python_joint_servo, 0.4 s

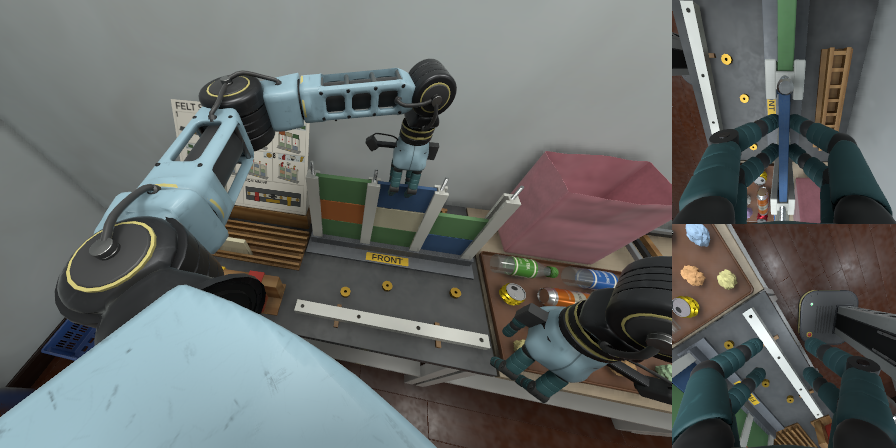R joints 92 48 -92 131 -89 89 82, 346 -125 238, 0 0 -100, -100 0 0, 42, tips 18 -29 131, 19 29 131, -19 29 131, -19 -29 131. L joints 93 43 -88 91 -88 94 78, 516 199 271, 0 0 -100, 86 51 0, 5, tips 19 11 130, 19 -11 130, -19 -11 130, -19 11 130. Torso joints 749. Base. Head 41 52. Camera 111 49 662, 46 40 -79, 65 -76 0
right.servo_j([1.607, 0.843, -1.600, 2.280, -1.558, 1.557, 1.432])
right.gripper.move(0.042)
right.move_thumb(0.018, -0.029, 0.131)
right.move_index(0.019, 0.029, 0.131)
right.move_middle(-0.019, 0.029, 0.131)
right.move_ring(-0.019, -0.029, 0.131)
left.servo_j([1.622, 0.757, -1.533, 1.586, -1.533, 1.645, 1.363])
left.gripper.move(0.005)
left.move_thumb(0.019, 0.011, 0.130)
left.move_index(0.019, -0.011, 0.130)
left.move_middle(-0.019, -0.011, 0.130)
left.move_ring(-0.019, 0.011, 0.130)
torso.move(0.749)
base.move(0.000, 0.000, 0.000)
head.move(0.707, 0.913)

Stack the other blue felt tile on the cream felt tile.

right.servo_j([1.607, 0.843, -1.600, 2.278, -1.558, 1.557, 1.431])
right.move_ring(-0.019, -0.030, 0.131)
left.servo_j([1.618, 0.757, -1.535, 1.586, -1.536, 1.639, 1.362])
left.gripper.move(0.018)
left.move_thumb(0.019, 0.019, 0.131)
left.move_index(0.019, -0.019, 0.130)
left.move_middle(-0.019, -0.019, 0.130)
left.move_ring(-0.019, 0.019, 0.130)
